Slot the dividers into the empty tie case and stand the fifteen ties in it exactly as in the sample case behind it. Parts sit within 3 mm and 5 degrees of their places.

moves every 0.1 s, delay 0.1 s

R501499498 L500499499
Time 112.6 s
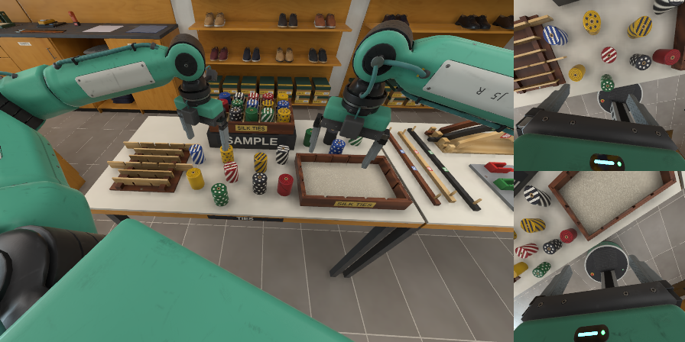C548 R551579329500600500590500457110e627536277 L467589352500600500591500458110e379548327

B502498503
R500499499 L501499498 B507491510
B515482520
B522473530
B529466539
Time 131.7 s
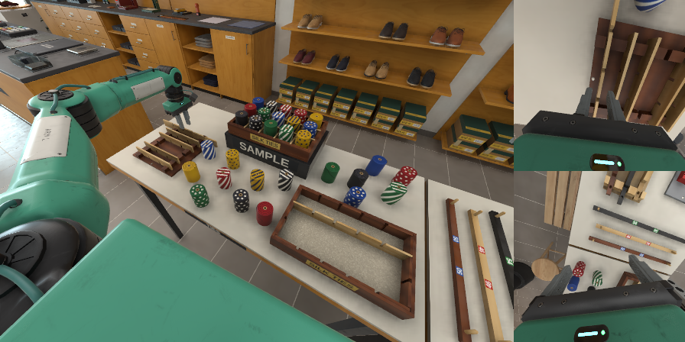C548 R669579329500600500497500400110e655542238 L418628429500600500450500414029e394560340

hold
hold
L499507498e504499503
L498516497
L499520498
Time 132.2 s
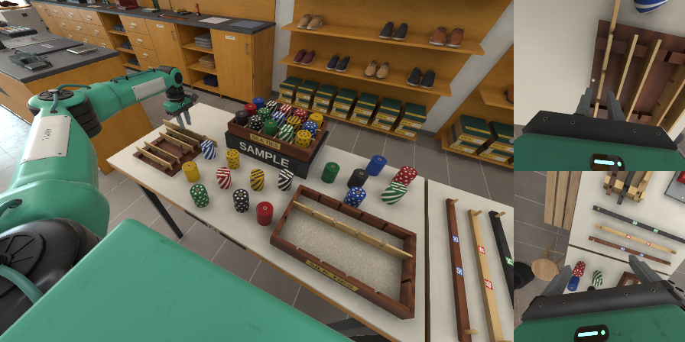C548 R669579329500600500497500400110e655542238 L419628429500600500450500414029e394560340

L499521498
L500516499500499500500
L500511498
L500505498500500500500
hold
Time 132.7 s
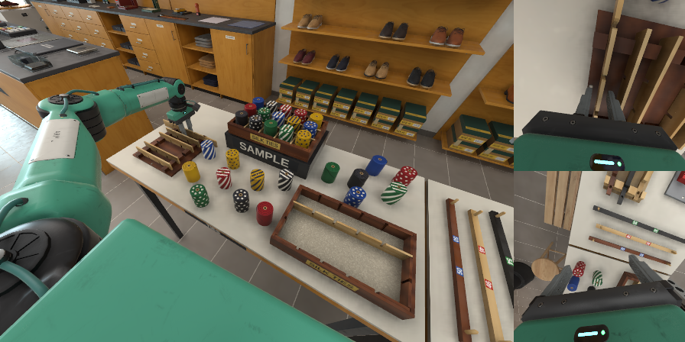C548 R669579329500600500497500400110e655542238 L418639429500600500450500413029e395563341

L500498499
hold
L500498499500500500472
hold
hold
hold
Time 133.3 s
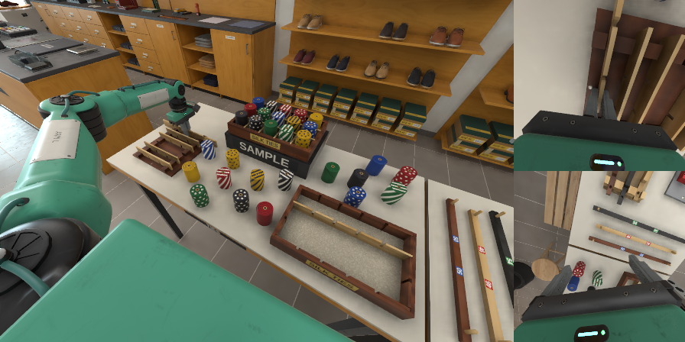C548 R669579329500600500497500400110e655542238 L418639429500600500450500413006e396563341

L500497499
L500489499
L501479498
L506467492
L514459484
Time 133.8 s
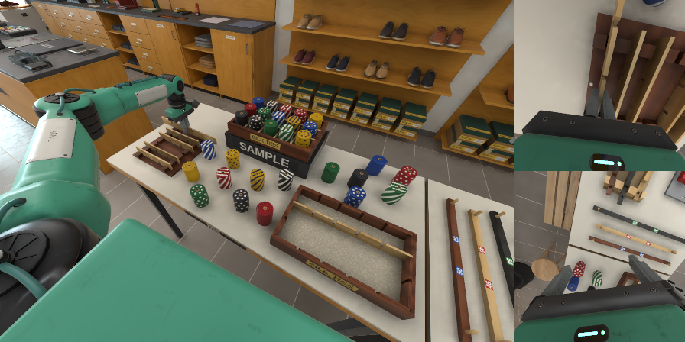C548 R669579329500600500497500400110e655542238 L418635429500600499450499413006e395562340

L526462473e487486491
L536472463e487489491
L542482458e489491491
L545489456
L546494455
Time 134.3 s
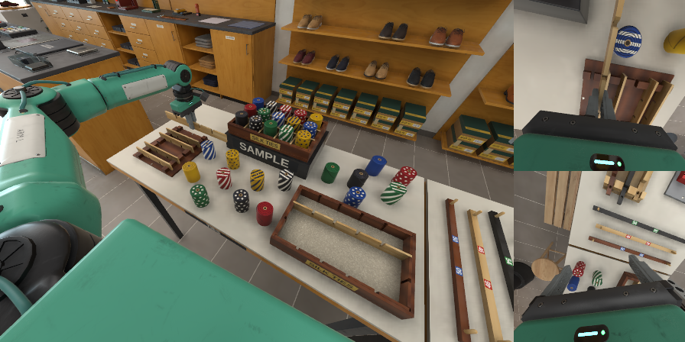C548 R669579329500600500497500400110e655542238 L436619412499600500450500413006e387555334

L546497455
L545498454
L545499454e508496506
L545500454
L545500455
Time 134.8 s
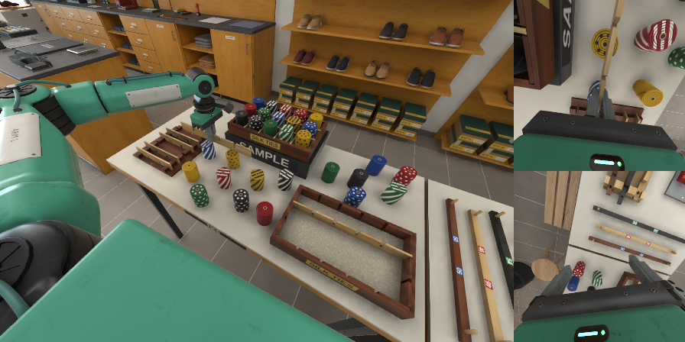C548 R669579329500600500497500400110e655542238 L460617389499600500450500413006e386554334

L546501455
L546500455
L545499455e526496517
L545500455
L545499455
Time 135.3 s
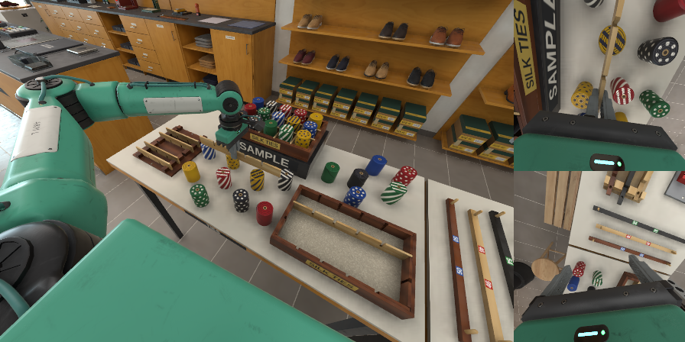C548 R669579329500600500497500400110e655542238 L483617368500600500450500413006e395553340

L545499455
L545499455e544498520
L544500455e547496518
L544500455e551497517
L543500456e555499514
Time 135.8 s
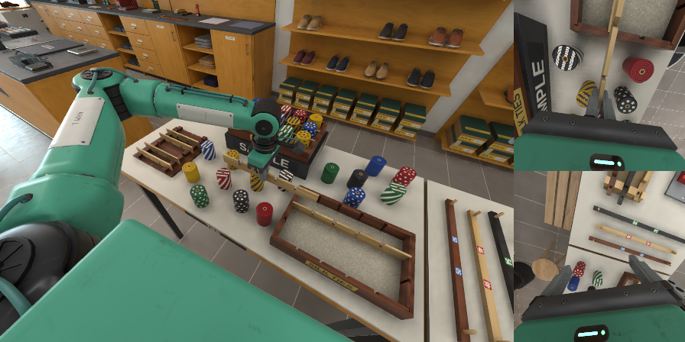C548 R669579329500600500497500400110e655541238 L510618343500600500450500413006e416551351

L544498456
L543500455
L544499456
L543501456
L543502456500501500500e565500495
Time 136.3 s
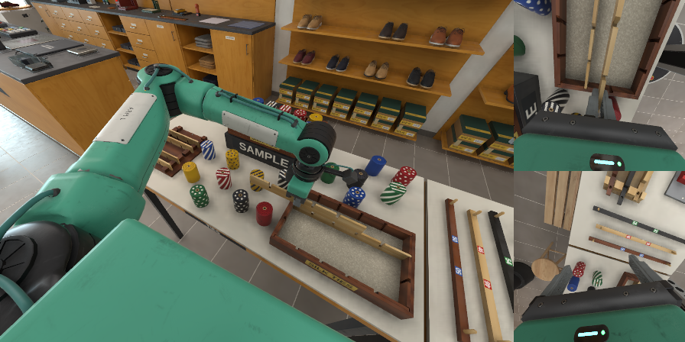C548 R669579329500600500497500400110e655542238 L532618322500600500450500413006e447552357

L543504456
L540508459
L534511465
L522513477
L511512487
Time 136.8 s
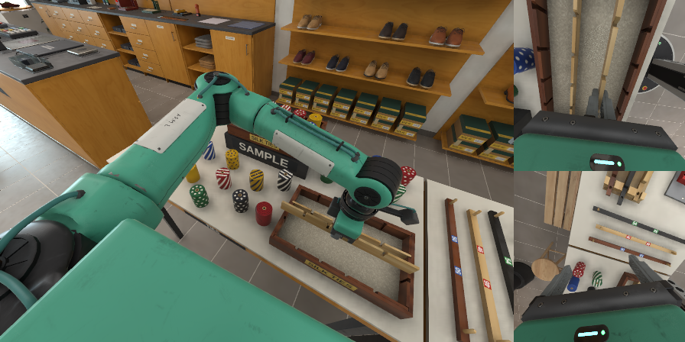C548 R669580329499600500497500400110e654542238 L556623299499600500449500414006e479554352

L503508495
hold
hold
hold
hold
hold
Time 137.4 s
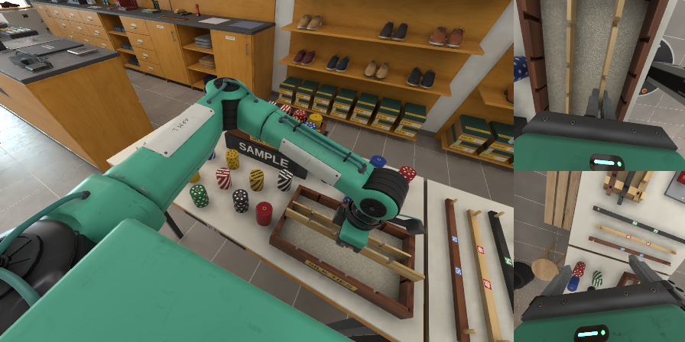C548 R669579329500600500497500400110e655542238 L558626297500600500449500414006e484557351

L497499500
hold
L498499500
hold
hold
L500503500499499498500
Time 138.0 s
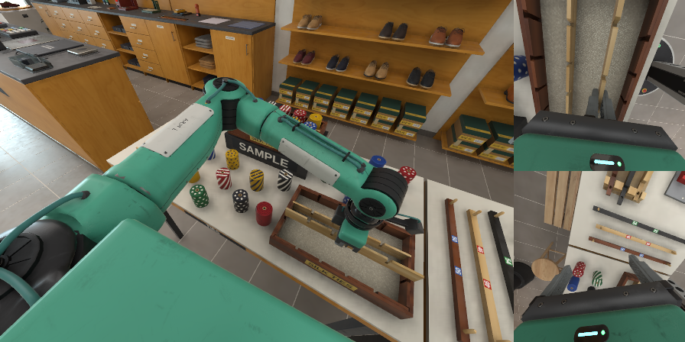C548 R669579329499600500497500400110e655542238 L557626298500600500449500414006e483557351

L501506500498499496500
L500507500498499497500
L499507500
L498505500
L498504500
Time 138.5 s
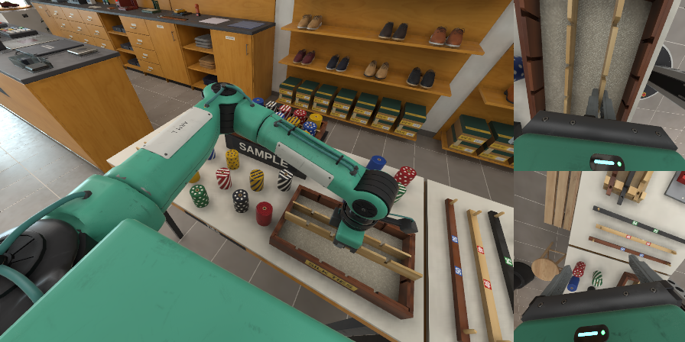C548 R669579329500600500497500400110e655542238 L558629298503600498451500413006e481560351

L497502501
L497501501
L497502500500500501500
L498504500501500502500e504497499
Re499503504 L498505500e505499498
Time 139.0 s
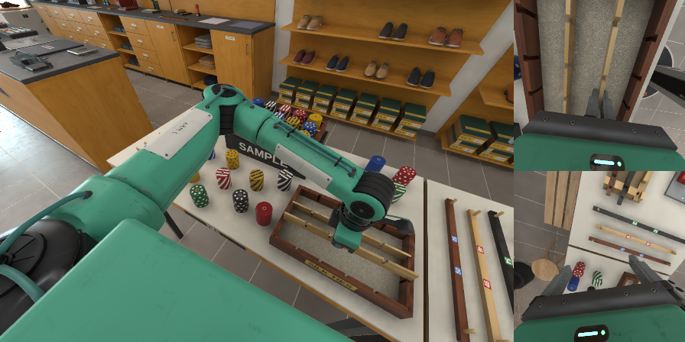C548 R669579329499600500497500400110e655542239 L557631298502600498451499413006e481561352

L499506499501500501500
L499509500
L499512500
L499511500
L499510500
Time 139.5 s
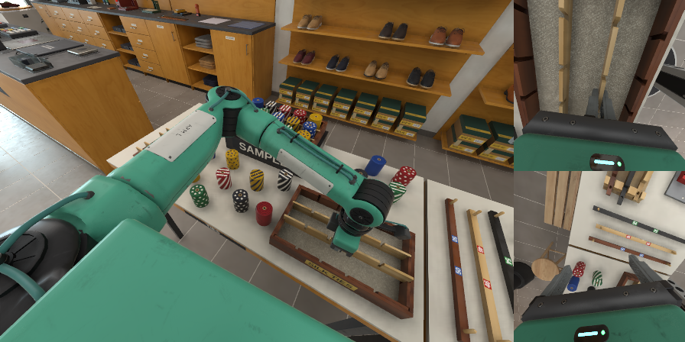C548 R669579329499600500497500400110e655543239 L557636298500600499451500413006e483562351

L499508500
L499506500
L499503500
hold
hold
L499499500
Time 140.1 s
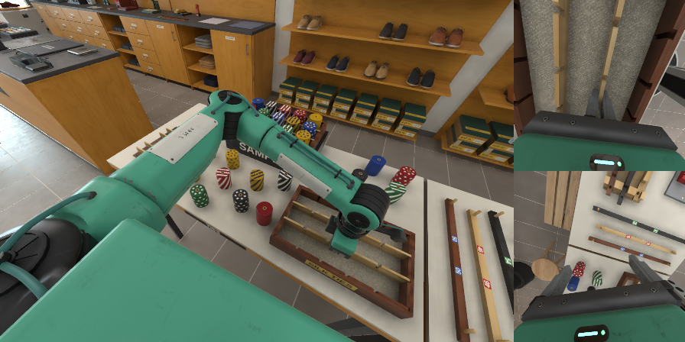C548 R669579329500600500497500400110e655543239 L558639298500600499451500413006e483564351

hold
hold
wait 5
L499499499500500500523
hold
hold
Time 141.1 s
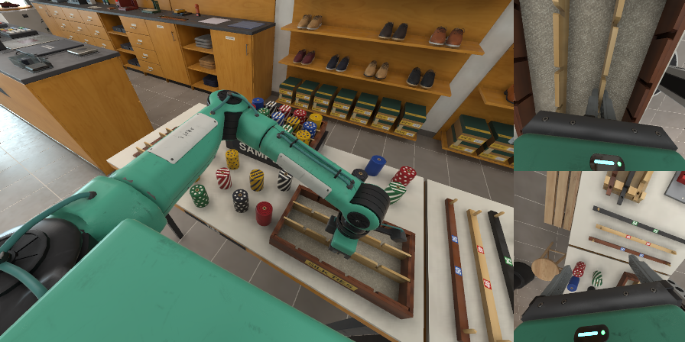C548 R669579329499600500497500400110e655543239 L557639298500600499451500413015e483564351

hold
L498497500
L499490500
L497480501
L490470504
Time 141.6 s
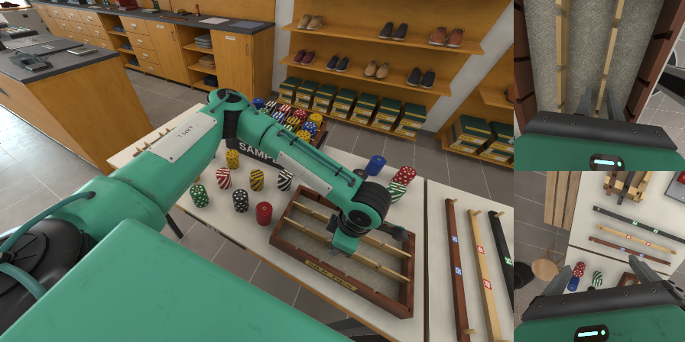C548 R669579329499600500497500400110e655543238 L557636298500600499451499413029e483564351

L479465510
L463471520
L450480527e441486514
L443488531e432488511
L442493531
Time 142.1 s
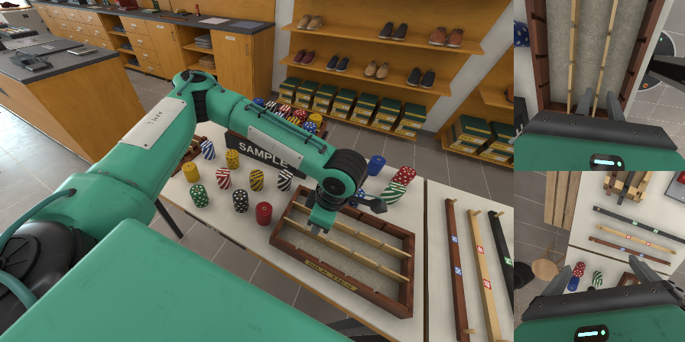C548 R669579329499600500497500400110e655543239 L543623306501600499451500413029e465555356

L443497531
L443498531
L442499531
L442499531e426499483
L442500531e429499477
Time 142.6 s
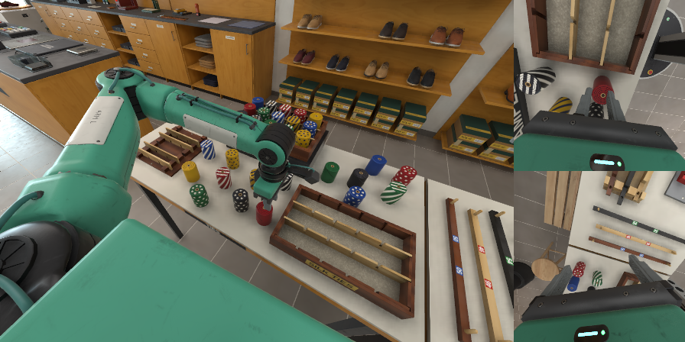C548 R669579329499600500497500400110e655543238 L509620324501600499451500413029e426553354

L442500532501501501500e433501472
L443500531e436504467
L443499531e440504463
L443499532e446505461
L444498532
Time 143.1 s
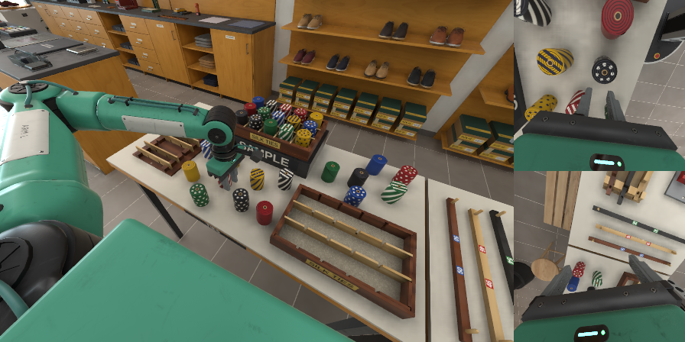C548 R669579329499600500497500400110e655543239 L478620340500600499450500414029e389554336

L443500531
L444500531
L444499531501500500500
L443499531
L443499531
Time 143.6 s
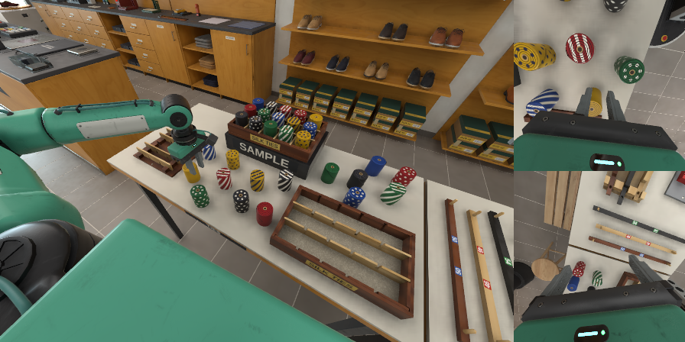C548 R669580329500600500497500400110e655543239 L448621357501600500450500414029e368558314

L444499531
L444500531
L444500531
L444502531
L445504531
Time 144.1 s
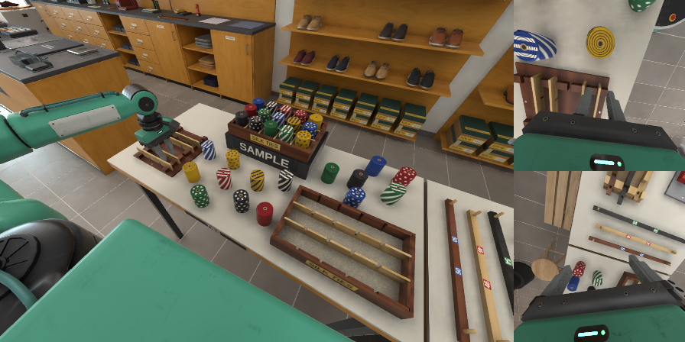C548 R669580329500600500497500400110e655543239 L416621374501600499450500414029e360559301

L449507529
L456510525
L471513517
L485513509
L495507504
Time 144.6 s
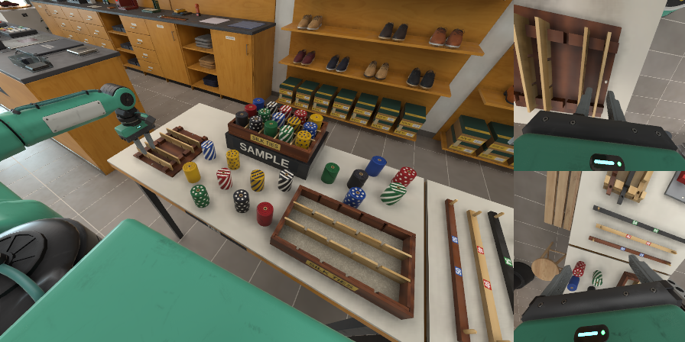C548 R669580329500600500497500400110e656543239 L394626385501600499450500414029e360559300

hold
L502499499
hold
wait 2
L502498499
L503498498
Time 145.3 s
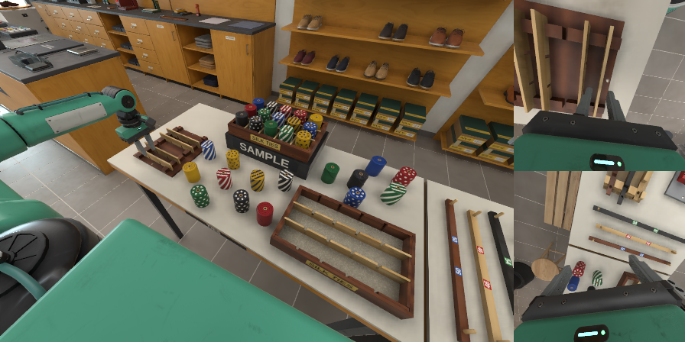C548 R669580329500600500497500400110e656543239 L393629387500600500450500414029e360559301

hold
hold
L500499499
hold
L500502499
L500510498
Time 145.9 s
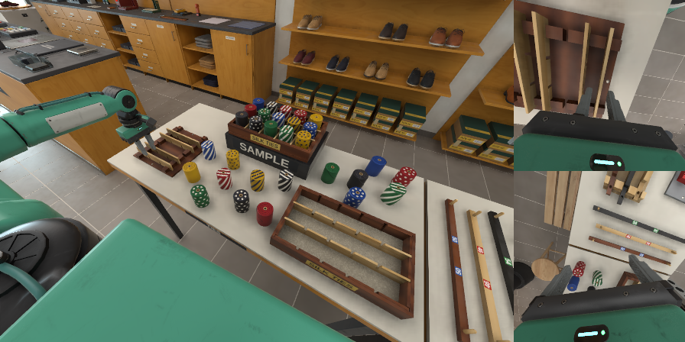C548 R669580329500600500497500400110e656543239 L394629386500600500450500414029e360559301

L500517497500500501500
L500520498
L500519498
L500515499
L500510499
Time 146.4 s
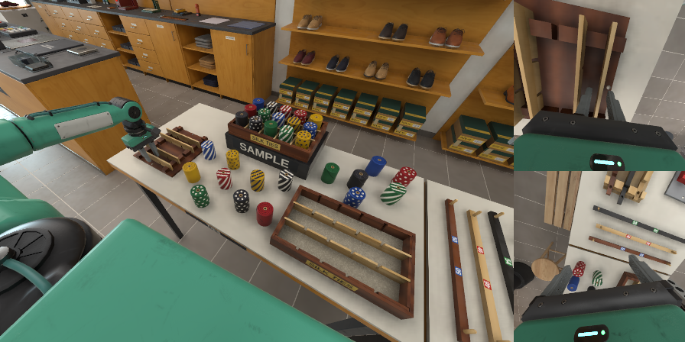C548 R669580329500600500497500400110e656543239 L393638386499600499450499414029e360560302

hold
hold
hold
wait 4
L500498498500500500472
hold
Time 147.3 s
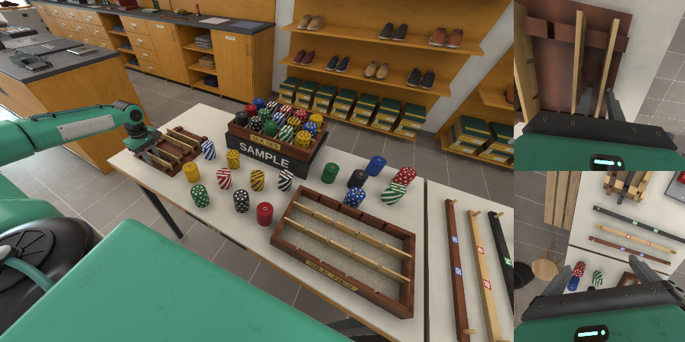C548 R669580329500600500497500400110e656543239 L393640386499600500450499414029e361560303

hold
L500499499
L500495499
L500486499
L502473498
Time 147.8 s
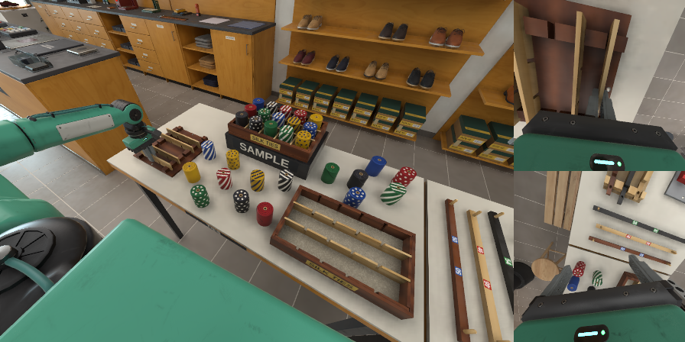C548 R669580329500600500497500400110e656543239 L393639386499600499450499414006e361560303

L508460495500502500500
L520457489500504500500
L538466480500509500500
L551477473500513500500
L556487470500514500500
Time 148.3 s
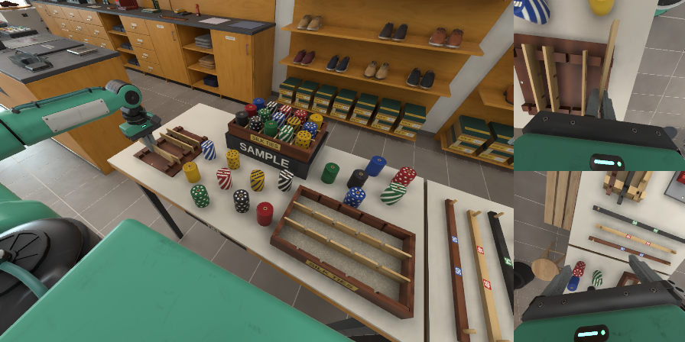C548 R669579329500600500497500400110e656543239 L405621380499600500442500419005e359559300

L558492470500514500500
L559496470499514500500
L559499469499514499500
L560500469499514499500
Re499500503 L559499469500514499500e521498531
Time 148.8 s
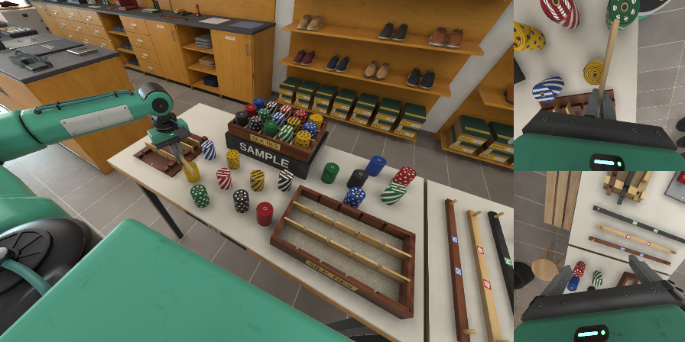C548 R669580329500600500497500400110e655543239 L433618367499600500424499435005e363559307

L559499469500514500500
L558499470500513500500
L558500470499513499500
L558500470499514499500
L558499469500514500500e547499542
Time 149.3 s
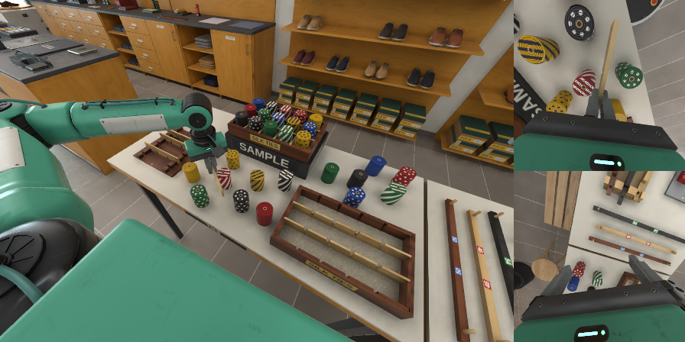C548 R669580329500600500497500400110e655543239 L468618350499600500409499458005e377559325

Re499500502 L558499469500514500500e553497541
L558499470500514499500e558499538
L558500470500514499500e563501534
L558499470500514499500e567500531
L557499470499514500500
